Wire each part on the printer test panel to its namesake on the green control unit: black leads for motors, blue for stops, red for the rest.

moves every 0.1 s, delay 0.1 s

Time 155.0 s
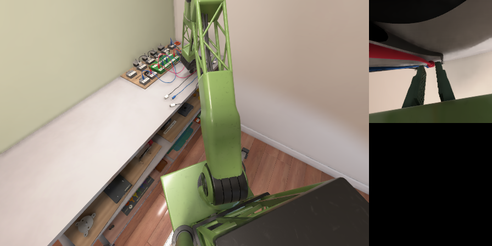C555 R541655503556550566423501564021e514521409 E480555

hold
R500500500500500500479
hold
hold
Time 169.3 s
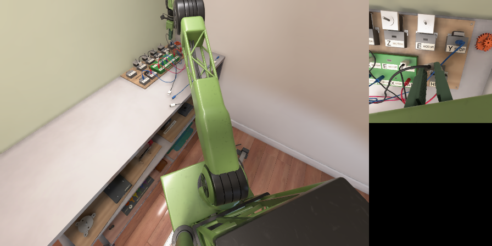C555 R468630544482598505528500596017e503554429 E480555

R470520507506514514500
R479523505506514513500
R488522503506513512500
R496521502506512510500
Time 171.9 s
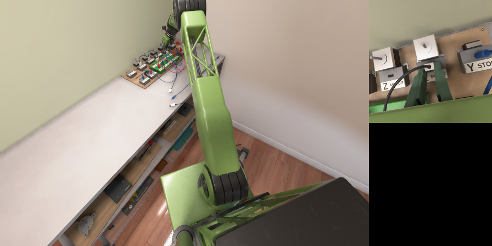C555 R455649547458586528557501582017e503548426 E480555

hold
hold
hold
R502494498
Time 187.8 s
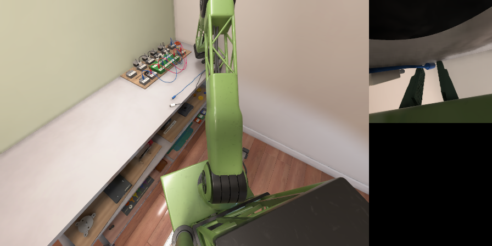C555 R573656528571550550442501582027e530536422 E480555

R500500500500500500473
hold
hold
hold
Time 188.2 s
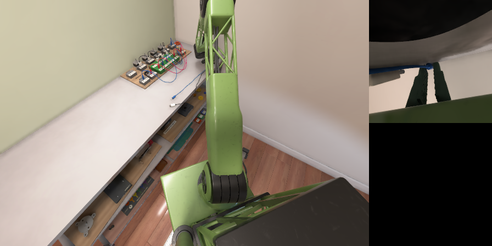C555 R573656528571549550442501582012e530537422 E480555

hold
hold
R500494500499500503500
R499482500496500507500
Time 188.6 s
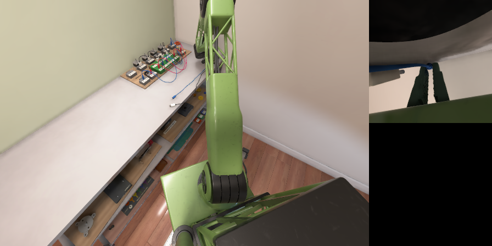C555 R573656528571550550442500582011e530537422 E480555

R498469499493500509500
R495462499492500511500
R491460498491500513500
R484462496491500513500
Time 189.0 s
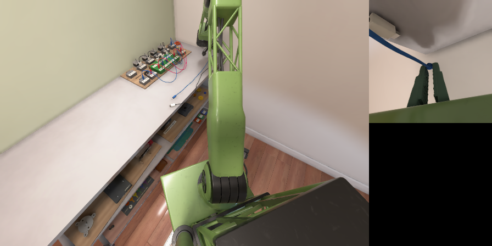C555 R571642528563565544443500582011e532526415 E480555

R476465494491500512500
R464471492491500512500
R454477490490500514500
R447484489490500515500
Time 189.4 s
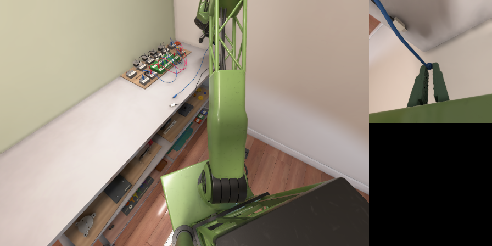C555 R558628525549580534442500582011e531516406 E480555

R446490489489500515500
R445494489489500515500
R444497488489500515500
R444499487490500514500
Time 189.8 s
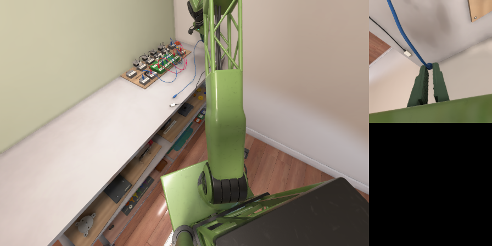C555 R537623521532592522442500582011e525513403 E480555

R443501487490500514500
R443502488489500515500
R444503488489500515500
R444506487489500515500
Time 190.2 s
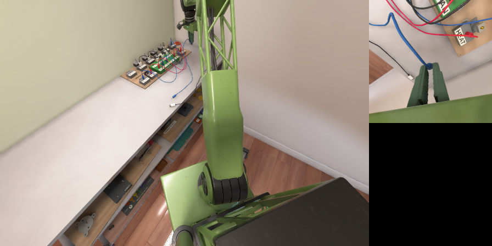C555 R509623515508599506442500581011e519515405 E480555

R444507487489500514500
R445510488489500514500
R446515488489501515500
R455522489489501515500
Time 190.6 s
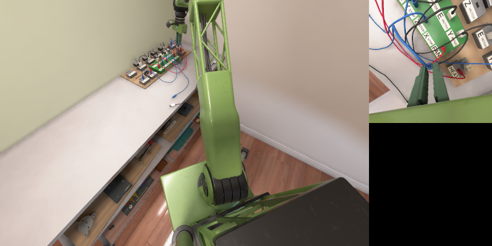C555 R485626510487599491441500581011e512521409 E480555

R465528491489500514500
R478531494489500514500
R490529497490500513500
R498522499493501510500
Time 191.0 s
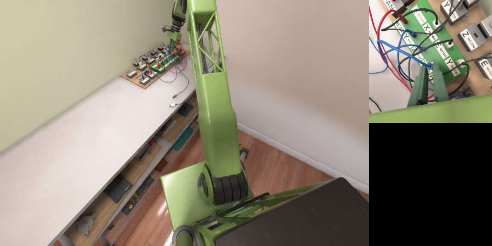C555 R471637506467591476441500581011e510531416 E480555

R500515499496501506500
R501507498498500502500
hold
hold
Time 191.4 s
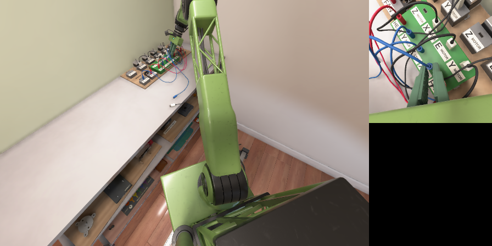C555 R471642506460587471442500581011e512538421 E480555

hold
R500502500499500500500
R500503500
R500505501
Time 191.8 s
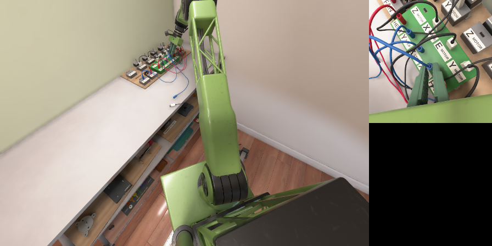C555 R471643506460587470442501581011e512538421 E480555

R500506500
R500509500
R500509499
R500511500
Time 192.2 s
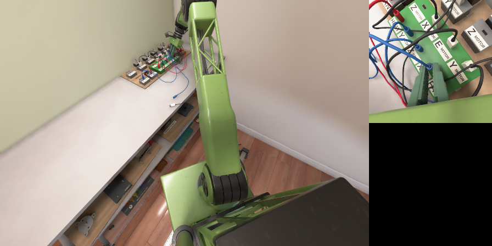C555 R471645506460587470442501581011e512540422 E480555

R499511499
R499514499500500499500
R499514499
R499514499
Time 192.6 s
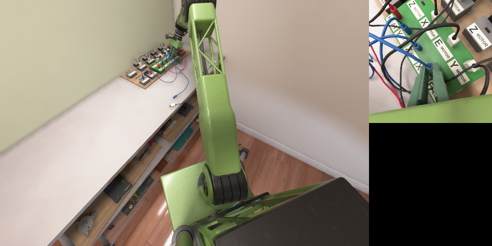C555 R471647507459587471442500581011e512541423 E480555

R499513499
R500507499
R500502500500500499500
R500500500
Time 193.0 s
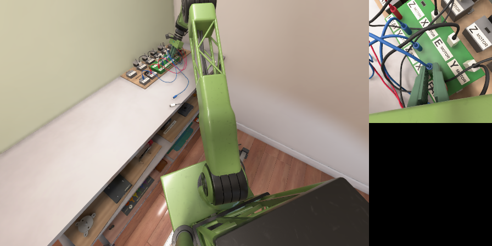C555 R471647506459586470442500581011e512541423 E480555

hold
hold
R500501500
R500506499
R499511499500500499500
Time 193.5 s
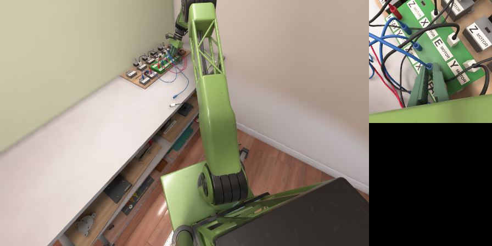C555 R471647506460587470442501581011e512541423 E480555

R500515499
R500518499500500498500
R499519498
R498519497
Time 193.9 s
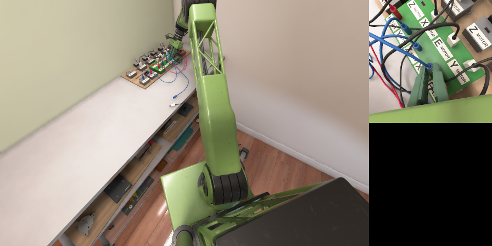C555 R471647507459586471442500582011e512541424 E480555

R497519498
R497517499
R499509500
R500501500500500499500
R500500500
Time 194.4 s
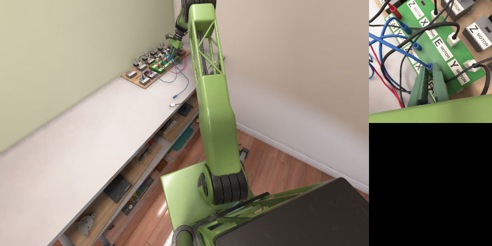C555 R471647507459586470442501581011e512541423 E480555

R500499500
hold
hold
R500499500500500500510
hold
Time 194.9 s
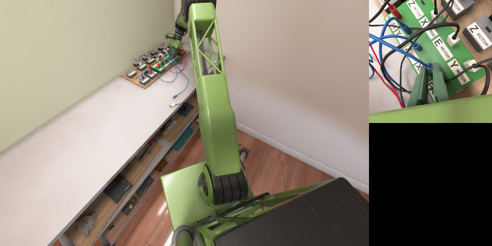C555 R471647506460587471442501581011e512541423 E480555

hold
hold
R502495501
R506485504
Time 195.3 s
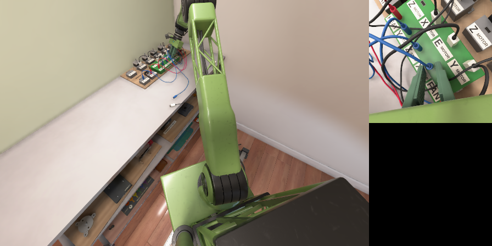C555 R471647506460587471442501581021e512541423 E480555

R508480506500503499500
R505483504502507497500
R503483503504512495500
R504480501504515493500
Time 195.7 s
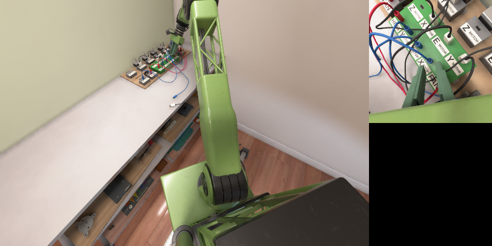C555 R473640508460588474446501584021e514537420 E480555

R505480499504516492500
R505479493503517491500
R506480488503517491500
R506485483503516491500
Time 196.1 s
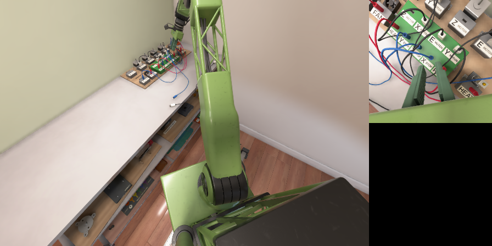C555 R475631507466593488468501595021e513524411 E480555

R506489480502516491500
R506491478501517491500
R506494477500517490500
R505495476500516490500
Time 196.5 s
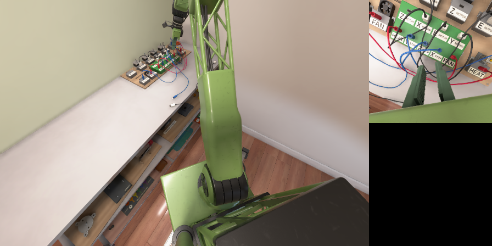C555 R478626499477597498494501600021e511511399 E480555

R505496476499516491500
R506496475499517491500
R505498475498517491500
R505498474497516491500
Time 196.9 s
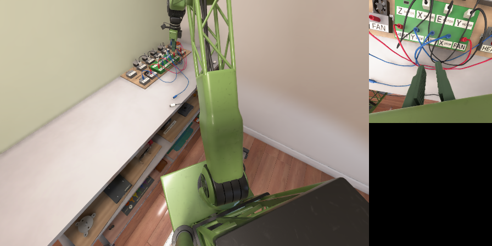C555 R480624488491600501519500598021e508503390 E480555

R506498475497516491500
R505498475496517491500
R505499475496517491500
R505500474495517492500
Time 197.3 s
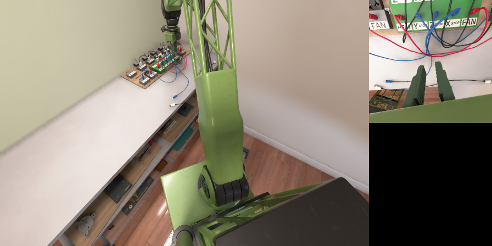C555 R483623477504600498544500590021e506498384 E480555

R504499473495517492500
R504500474494516493500
R504501474493516493500
R505500474493517493500
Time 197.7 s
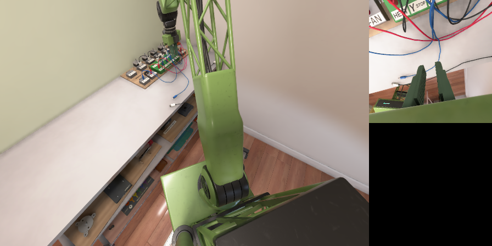C555 R484623467513599490563500578021e503496381 E480555

R504501474493517494500
R504500473493517495500
R504501474492517495500
R504502474492516495500
